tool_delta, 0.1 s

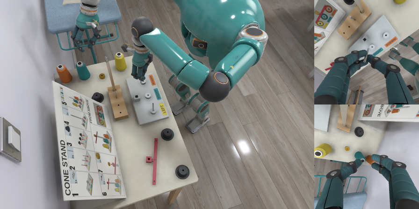R -276 714 675, -27 93 -26, -70 -37 -61, 22, tips 0 -20 145, 12 19 146, -12 19 147. L -49 776 577, -5 100 -7, 48 9 87, 0, tips 0 8 145, 12 -7 147, -12 -3 145. Base. Camera 964, 2 87 49, 100 -2 0

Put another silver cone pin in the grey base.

R500501499500500500501t500500500i500500500m500500500 L507545516499500502500t500496498i500506497m500500500 B500500500
